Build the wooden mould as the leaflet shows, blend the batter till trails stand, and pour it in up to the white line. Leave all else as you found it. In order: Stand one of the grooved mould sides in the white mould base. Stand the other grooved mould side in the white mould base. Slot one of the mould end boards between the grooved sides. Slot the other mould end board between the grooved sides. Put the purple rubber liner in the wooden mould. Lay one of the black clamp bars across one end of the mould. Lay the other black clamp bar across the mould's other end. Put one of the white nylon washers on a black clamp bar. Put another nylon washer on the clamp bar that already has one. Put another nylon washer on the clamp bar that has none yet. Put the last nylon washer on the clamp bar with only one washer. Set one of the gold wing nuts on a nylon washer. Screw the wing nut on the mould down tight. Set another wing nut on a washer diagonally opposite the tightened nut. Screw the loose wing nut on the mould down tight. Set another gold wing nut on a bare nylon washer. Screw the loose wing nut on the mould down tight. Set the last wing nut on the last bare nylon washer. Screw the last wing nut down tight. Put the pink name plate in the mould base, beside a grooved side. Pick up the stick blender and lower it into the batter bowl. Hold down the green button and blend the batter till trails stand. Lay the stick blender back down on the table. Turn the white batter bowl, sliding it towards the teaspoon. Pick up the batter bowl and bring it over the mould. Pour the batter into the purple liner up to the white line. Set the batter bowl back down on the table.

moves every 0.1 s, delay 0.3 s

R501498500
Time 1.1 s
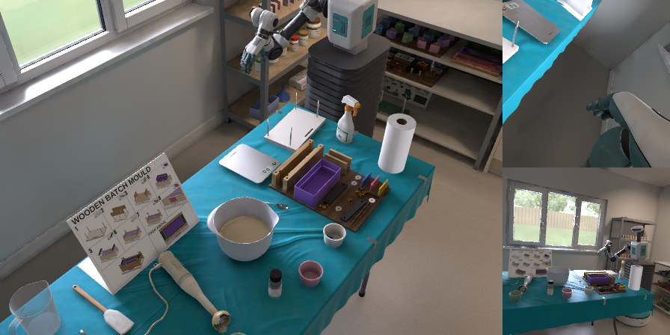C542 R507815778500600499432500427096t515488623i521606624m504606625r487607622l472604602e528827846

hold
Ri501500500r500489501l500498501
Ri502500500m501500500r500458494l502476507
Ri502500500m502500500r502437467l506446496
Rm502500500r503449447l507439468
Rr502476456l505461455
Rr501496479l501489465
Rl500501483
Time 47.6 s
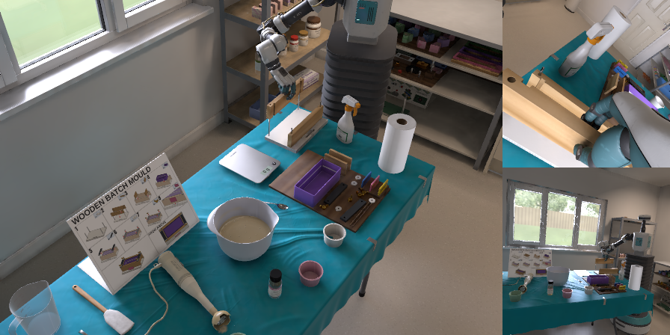C542 R539817721499600499581500441014t515533624i524562625m506562625r490542556l478542551e524786810

hold
hold
hold
hold
R501498499
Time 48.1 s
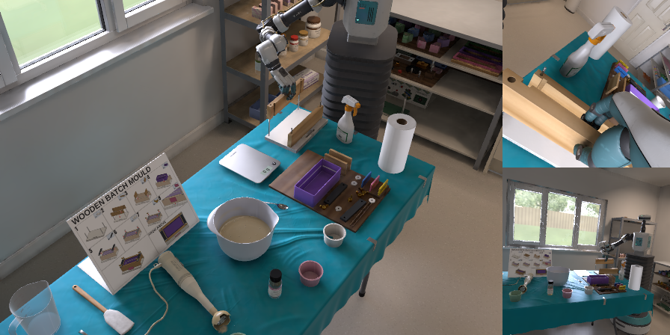C542 R539818721500600499581500441014t515533624i524562625m506562625r490542556l478542551e523785811

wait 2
Rt502522492i497487496r500501499
R501498500
hold
R500499500
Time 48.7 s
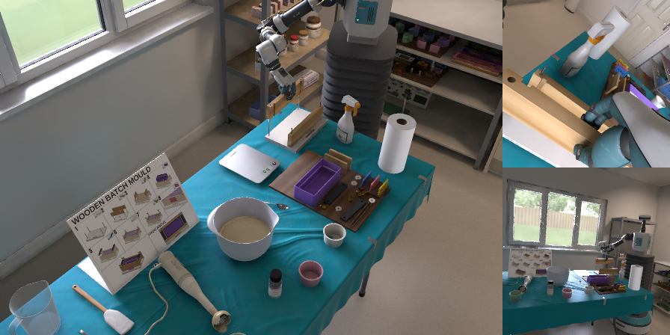C542 R539818721500600499581500441014t515533624i524562625m506562625r490542556l478542551e523785811

R500499500500500499500
R500500500
R500500500
hold
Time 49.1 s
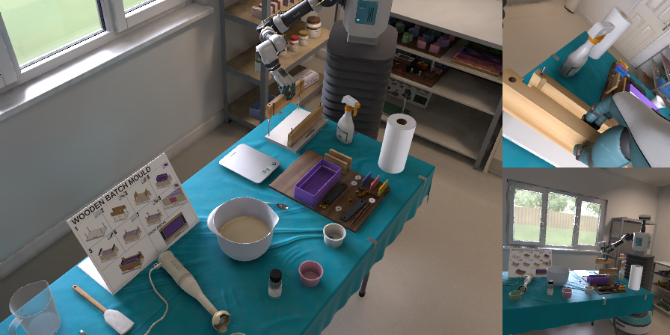C542 R539818721500600499581500441014t515533624i523562625m506562625r490543556l478542551e523785811

hold
hold
hold
R501497500500500499500
R502497500500499499500
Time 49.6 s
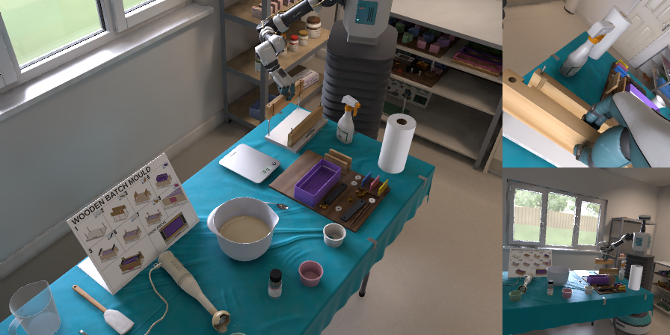C542 R538819721501600499581499441014t515533624i523562625m506562625r490543556l478542551e523785811

R502498499501498499500
hold
hold
hold
R501498501
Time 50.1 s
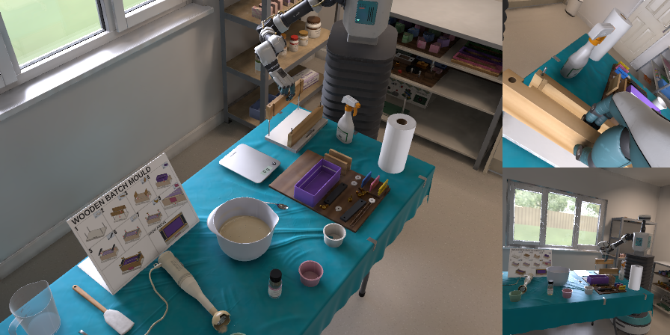C542 R539819721502600500581498442014t515533624i523562625m506562625r490543556l478542551e523785811

R501499501
R501500501
R501501501
R501501500
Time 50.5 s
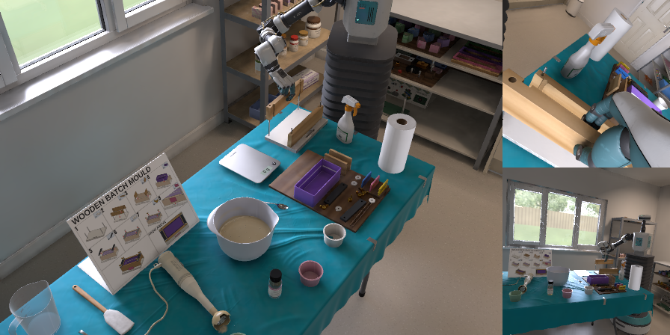C542 R539819721502600500582498442014t515533624i523562625m506562625r490543556l478542551e523786810

R501500500
hold
R501498500
hold
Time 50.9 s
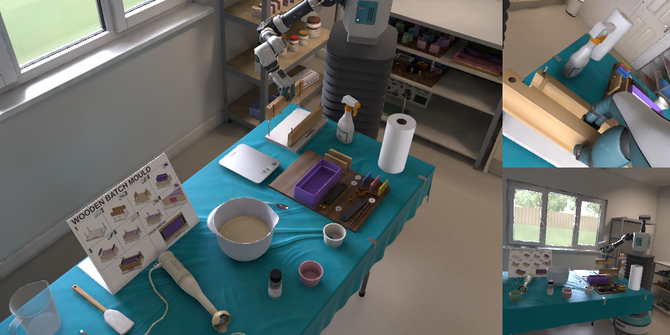C542 R538820721502600500582498442014t515533624i523562625m506562625r490543556l478542551e523786811

hold
R501499500499500500500
R501501501498500500500
R501504502498500500500
R501506502497501500500
R501508502t501522491
R501509501498500500500
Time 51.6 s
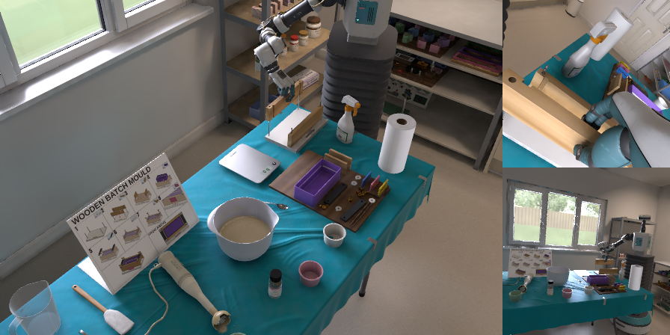C542 R538821722502600499582498442014t515533624i523562625m506562625r490543556l478542551e523785811

R501507500
R501504500
hold
hold
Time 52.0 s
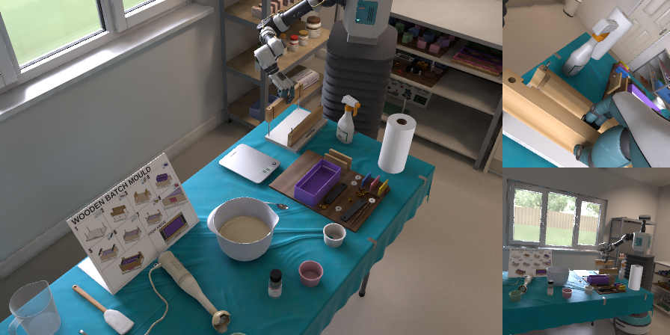C542 R538824722502600496581496442014t515533624i523562625m506562625r490543556l478542551e524785814

hold
R501501500
R501505500501500501500
R501511499502500501500
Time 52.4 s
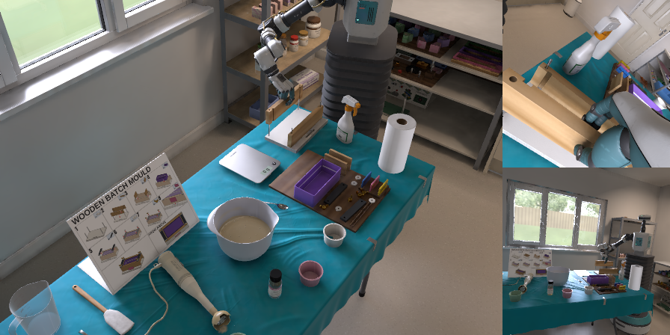C542 R538826722502600496581495442014t515533624i523562625m506562625r490543556l478542551e524786814

R501516499503500501500
R501520498503499500500
R502522499
R502522499502500501500
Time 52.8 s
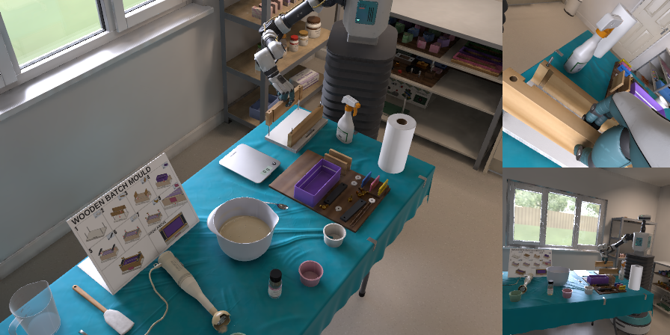C542 R538828722502600497581497442014t515533624i523562625m506562625r490543556l478542551e527789813

R501521499501500501500
R501516499
R501512500
R501506500
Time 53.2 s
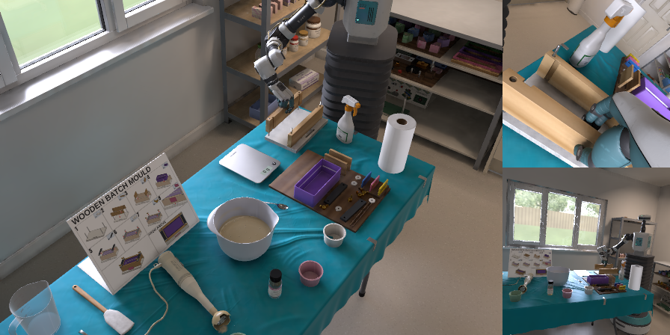C542 R539837722502600500582498442014t515533624i523562625m506562625r490543556l478542551e534797810

hold
R501499500
hold
hold
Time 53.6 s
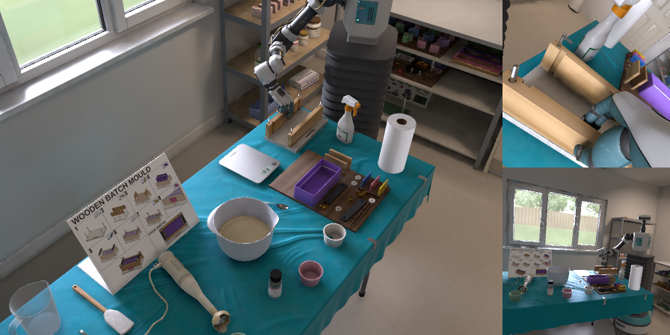C542 R539843721502600501582499442014t515533624i523562625m506562625r490543556l478542551e538800809

hold
Rt501517495i499491497m500492497
R501498500t500506499i500497499m500497499
R501497500t500499500i500501500m500501500
Rt500497500i500503500m500503500
R501496500t500496500i500505500m500505500
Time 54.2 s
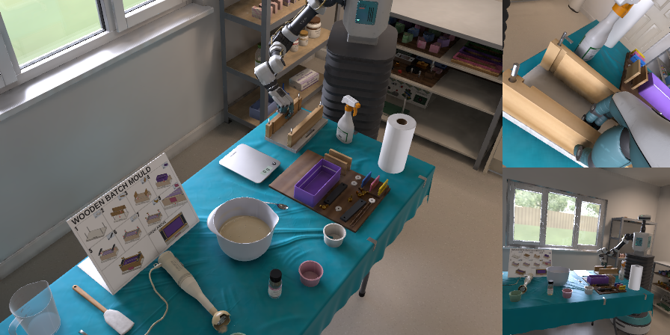C542 R538844721502600500582499442015t515532624i523562625m506562625r490543556l478542551e538800809

R501495500t500494500i500507500m500507500r500498504l501498502
Ri500504500m500505500r500499503l501497504
Rm500502500r500498507l500499504
Ri501500500r500499504l500499503
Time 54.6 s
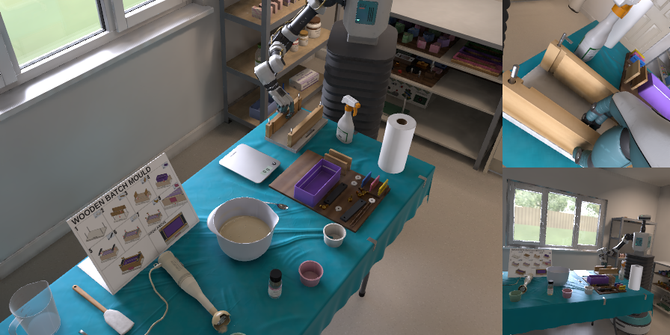C542 R539843721502600500582499442023t515528624i523566625m506566625r490543556l478542551e538800809

hold
Rr500500502l500500502
R501496500r500500502l500500502
R501490500r500500502
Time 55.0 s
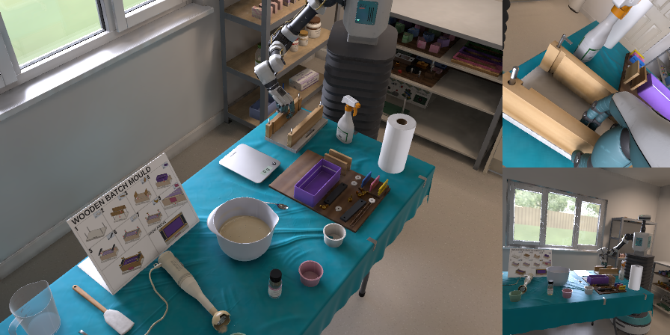C542 R539842721501600500582499442030t515524624i524569625m506569625r490540562l478539556e537800809

R499481501t500505500i500495500m500495500r500500503l501500503
R494472504500498500500l501500502
R484470509500494500500t500505500i500494500m500495500
R471474516500490500500t500505500i500499500m500499500
R460481522500487500500t501505499i499497499m500497499r500500499
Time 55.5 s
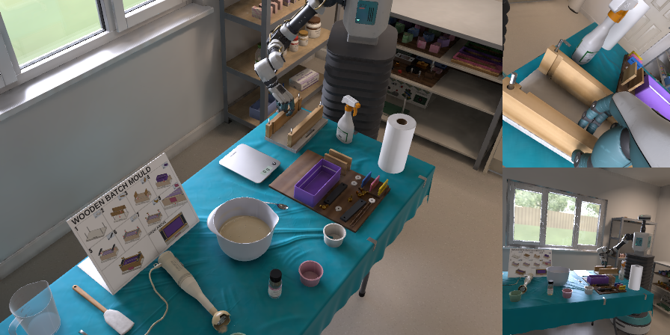C542 R538838722501600500582499443026t515526624i524567626m506567625r490540565l479539559e535798809

R453486525500485500500t501509497i499495498m500495498r500500497l500500498
R450488527500484501500t500503499i500497499m500498499r500500499l500499500
R450488527500484501500t501509498i500495499m500496499r500500498l500500499
R452488527500484501500t501514495i499493498m500494497r500500497l500500498
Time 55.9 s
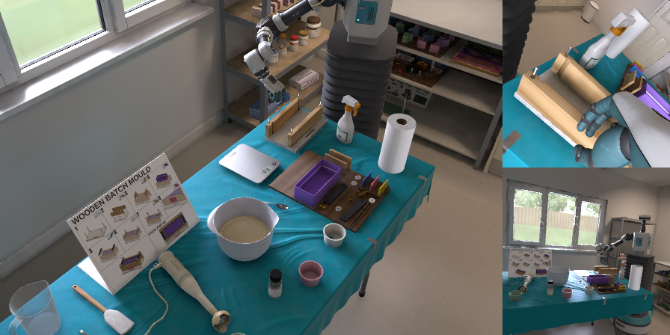C542 R526829728501600500589499454016t515533624i524563625m506563625r490540566l479539559e522783813

R454489525500485500500t502516494i498492498m500492497l501501497
R461491522500487500500t499490503i500504502m500503502r500500502l500500502
R473493516500491500500t499486505r500500502l500500502
R485495509500494501500
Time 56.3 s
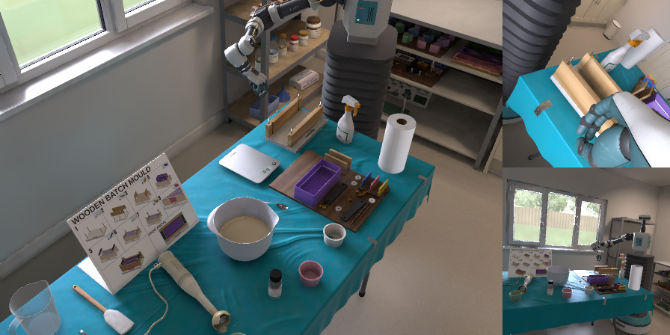C542 R506825739500600500597500475000t516545620i523556623m506557622r490540563l479539557e515771813

Rr500500502l500500501
R500498501
hold
hold
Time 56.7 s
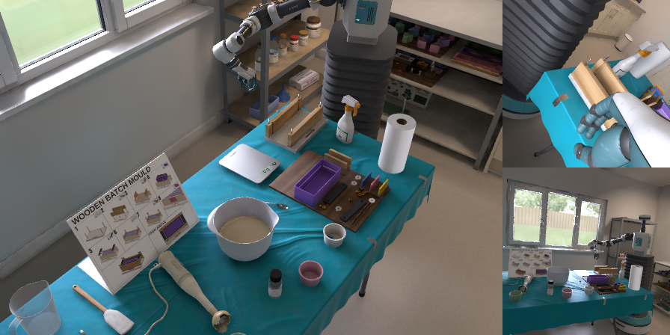C542 R496823744500600499599500486013t515533624i523561625m506561625r490540564l478539559e513769811

hold
B500499505
B500498513
R501499500 B500497524
B500496533
B500495543
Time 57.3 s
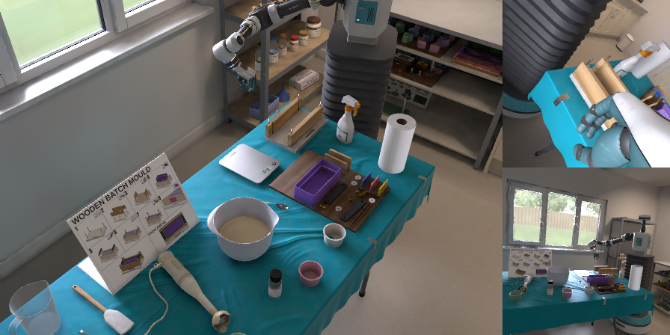C542 R496823744500600500599500486014t515532625i523561626m506561625r490540566l478539559e513769810

B500494551
B500494559
B500493566
B500492571
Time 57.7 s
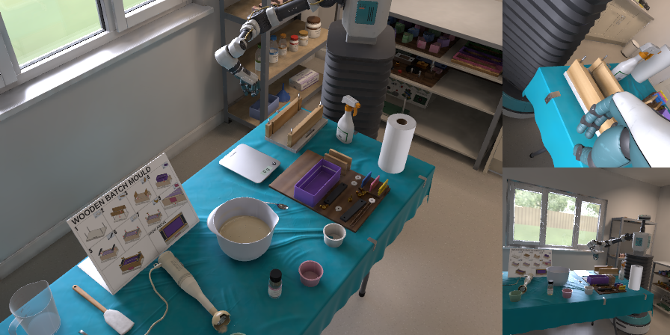C542 R499823732500600500600500495014t515532625i523561626m506561625r490540566l478539559e511769800

B500491577
B501490581
B501490583
B500490585
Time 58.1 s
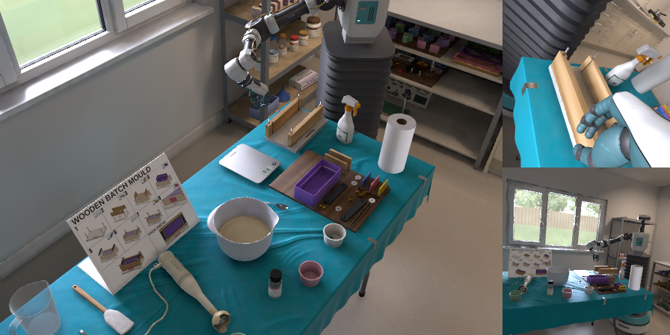C542 R511823709500600500599500514014t515532625i523561626m506561625r490540566l478539559e509769777

B500490585
B500490584
B501491580
B501491577
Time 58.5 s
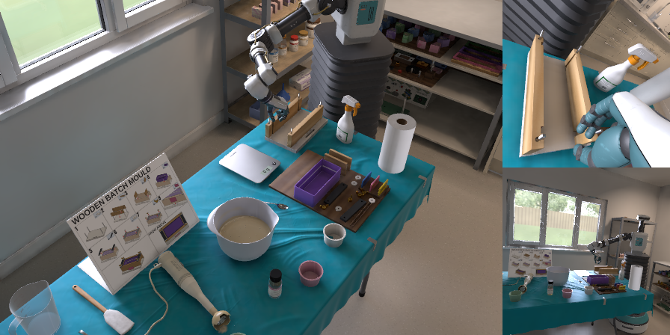C542 R530823683500600500593500537014t515532625i523561626m506561625r490540566l478539559e513769749

B501491574
B500492567
B500493561
B500494553
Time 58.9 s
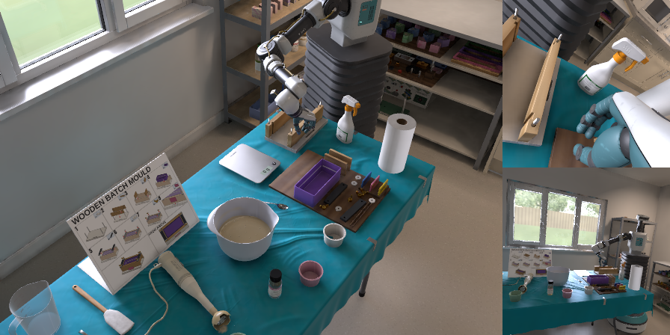C542 R556823662500600500581500558014t515532625i523561626m506561625r490540566l478539559e523769722

B500495545
B500496536
B500497526
B500498517
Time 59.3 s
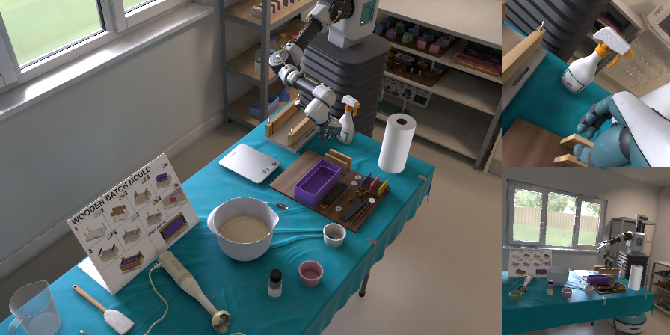C542 R578823651500600500570500572014t515532625i523561626m506561625r490540566l478539559e535769704

hold
hold
hold
R502505502 B500500501
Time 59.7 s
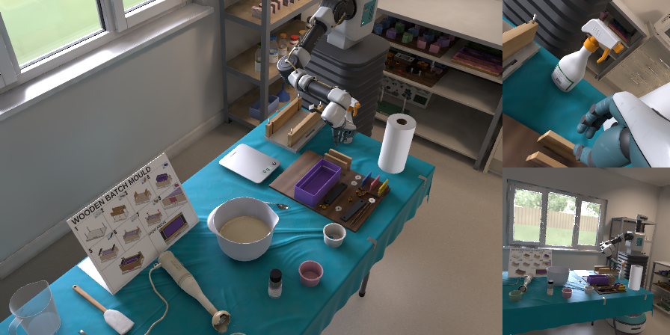C542 R589823647500600500563500577014t515532625i523561626m506561625r490540566l478539559e542769697

R504513501500499500500
R507524501
R509528501500498500500
R507523502
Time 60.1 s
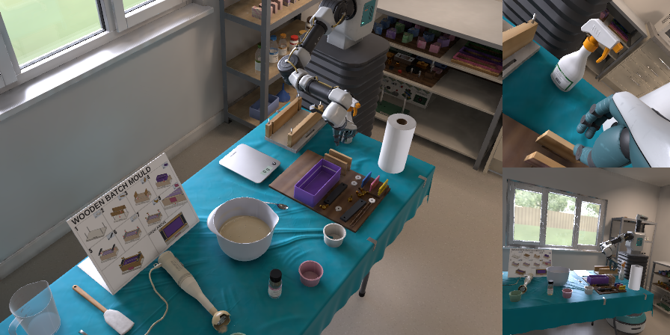C542 R590824647500600500563500577014t515532625i523561626m506561625r490540566l478539559e542770697

R504513502
R501504501
hold
hold
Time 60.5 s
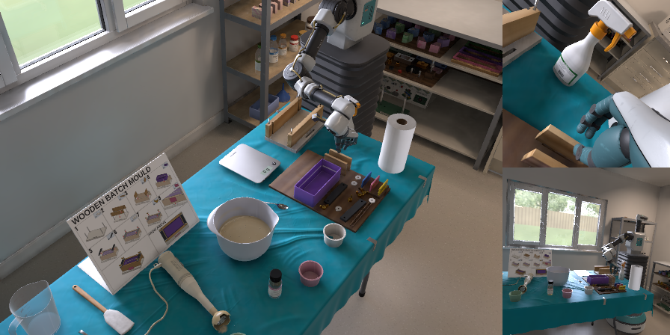C542 R593834647501600500562499579014t515532625i523561626m506561625r490540566l478539559e549779698

hold
hold
R499498502
hold
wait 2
